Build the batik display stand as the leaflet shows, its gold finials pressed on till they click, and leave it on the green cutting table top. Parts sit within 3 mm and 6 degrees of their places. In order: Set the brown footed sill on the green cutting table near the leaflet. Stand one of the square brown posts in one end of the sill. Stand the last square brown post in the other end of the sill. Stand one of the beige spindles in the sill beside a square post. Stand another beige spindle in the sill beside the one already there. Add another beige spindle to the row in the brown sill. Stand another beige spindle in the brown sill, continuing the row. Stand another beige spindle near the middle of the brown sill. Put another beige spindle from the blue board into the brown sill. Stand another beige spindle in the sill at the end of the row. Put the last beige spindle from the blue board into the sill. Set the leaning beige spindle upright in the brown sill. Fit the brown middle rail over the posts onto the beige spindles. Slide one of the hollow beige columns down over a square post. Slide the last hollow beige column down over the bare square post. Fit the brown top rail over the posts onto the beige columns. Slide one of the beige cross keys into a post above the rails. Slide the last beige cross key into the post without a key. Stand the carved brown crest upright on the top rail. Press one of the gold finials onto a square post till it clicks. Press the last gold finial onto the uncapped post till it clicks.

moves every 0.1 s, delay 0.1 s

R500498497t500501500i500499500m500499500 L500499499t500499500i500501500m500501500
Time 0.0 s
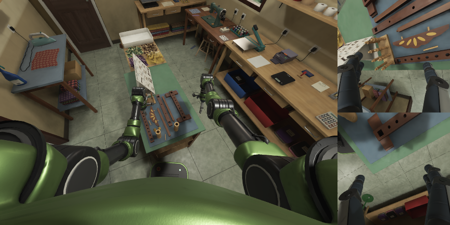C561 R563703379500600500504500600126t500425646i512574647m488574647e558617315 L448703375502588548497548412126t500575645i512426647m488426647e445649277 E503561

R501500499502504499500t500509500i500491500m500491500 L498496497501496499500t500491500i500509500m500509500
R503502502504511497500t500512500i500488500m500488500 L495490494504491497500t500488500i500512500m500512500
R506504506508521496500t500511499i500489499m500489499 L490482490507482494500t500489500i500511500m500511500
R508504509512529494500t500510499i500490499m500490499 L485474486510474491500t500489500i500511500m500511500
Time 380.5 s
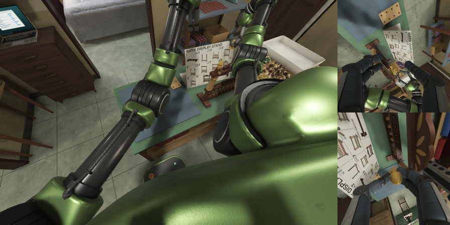C562 R596598420484592464528469409009t500488644i512515647m488513646e577575351 L524560392524591534507464593048t500533646i512468647m488468646e483575300 E474561

R579483488510507485500
R579484488511507485500t500526486i500473486m500476487
R578488488511507487500
R575494487512507489500t500527485i500472485m500474487
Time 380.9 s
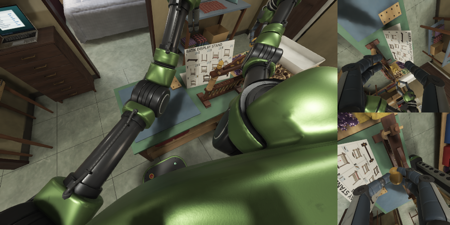C562 R622593418496597476515477404009t500488644i512515647m488513646e587572346 L524560392524591534507464593048t500533646i512468647m488468646e482575300 E474561

R561503489510506493500
R540514492507504497500
R519517495504502500500
R506513497
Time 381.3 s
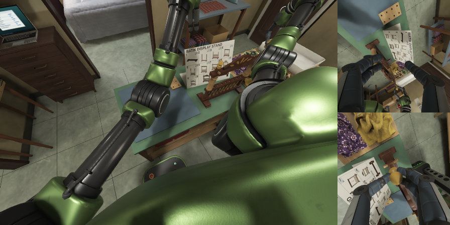C561 R642595416502599486507486401009t500488644i512515647m488513646e595571341 L524560392524591534507464593048t500533646i512468647m488468646e482575300 E474561

hold
R499500498
Ri500471484m500474485 L499499497501500500500
hold
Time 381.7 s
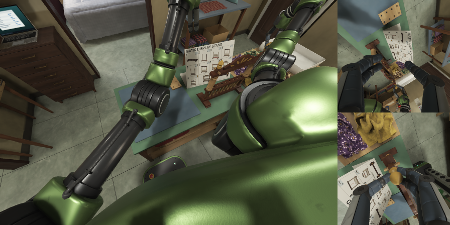C562 R643598415501599487507487401009t500488644i512515647m488513646e596574340 L524560392524591534507464593048t500533646i512468647m488468646e482575300 E474561

L500499498
hold
hold
hold
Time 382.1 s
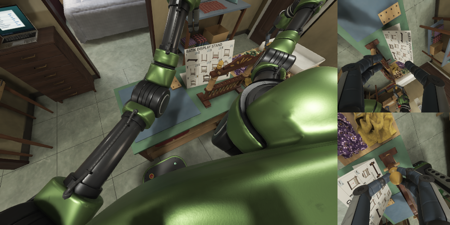C562 R643598415501599487507487401009t500488644i512515647m488513646e596574340 L524560392524591534507463593048t500533646i512468647m488468646e482575300 E474561

R498498497
hold
hold
hold
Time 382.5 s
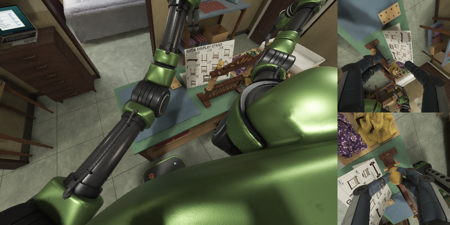C562 R642598415501599487507487401009t500488644i512515647m488513646e596574340 L524560392524591534507463593048t500533646i512468647m488468646e482575300 E474561

R499499498500500501500
R499500499499500502500
R499502500499500504500
R499503499
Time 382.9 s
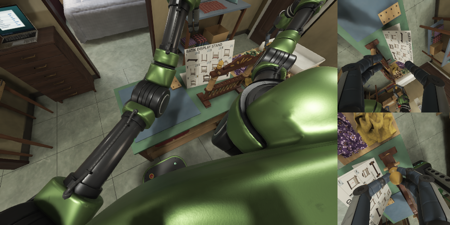C562 R642598415500599486508486401009t500488644i512515647m488513646e596573340 L524560392524591534507463593048t500533646i512468647m488468646e482575300 E474561

R499505498
R499505498
R499506498
R498506498
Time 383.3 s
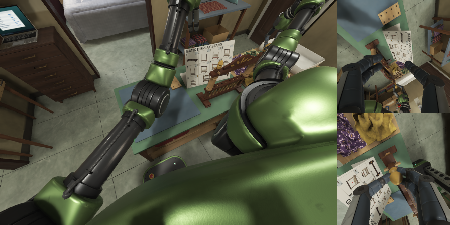C562 R642600416498599486508486401009t500488644i512515647m488513646e597571340 L524560392524591534507463593048t500533646i512468647m488468646e482575300 E474561

R498506498
R498506498
R499506498
Rt500526486i500470483m500473485
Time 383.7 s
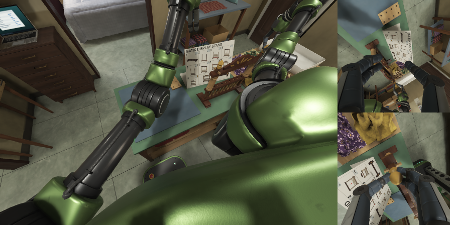C562 R642602416498599486508486401009t500488644i512515647m488513646e597573340 L524560392524591534507463593048t500533646i512468647m488468646e482575300 E474561

hold
R499499497
hold
hold
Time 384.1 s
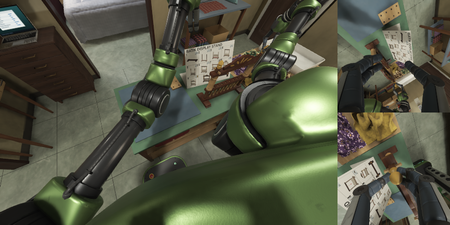C561 R642603416498599486508486401009t500488644i512515647m488513646e597574340 L524560392524591534507463593048t500533646i512468647m488468646e483575300 E474561

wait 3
R499500498
R499502498
R499504498
R499507498
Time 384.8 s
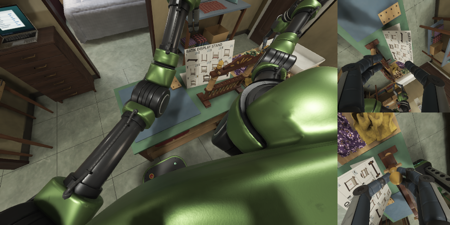C561 R642603416498599486508486401009t500488644i512515647m488513646e597574340 L524560392524591534507463593048t500533646i512468647m488468646e482575300 E474561

R499509498
R499511498
R499514498
R500516498t500525487i500470482
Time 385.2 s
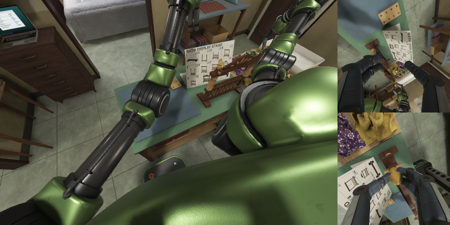C561 R643603416498599486508487401009t500488643i512515646m488513646e597574341 L524560392524591534507463593048t500533646i512468647m488468646e483575300 E474561

R500518498t500529482i500474487m500475487
R500501500500500500500
R500500499500500501500
R500500500
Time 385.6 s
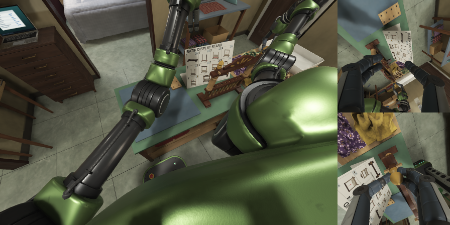C561 R643603417498599486508486401009t500489643i512516646m488514646e597574341 L524560393524591534507463593048t500533646i512468647m488468646e483575301 E474561

hold
hold
hold
hold
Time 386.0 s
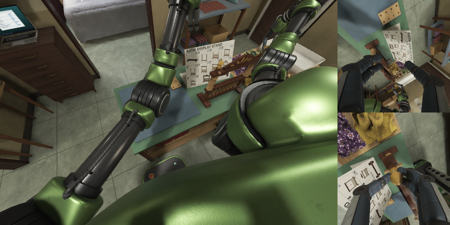C562 R642603416498599486508486401009t500489643i512516646m488514646e596574340 L524560392524591534507463593048t500533646i512468647m488468646e482575300 E474561

hold
R499498497500500501500
R499496497
R499494497
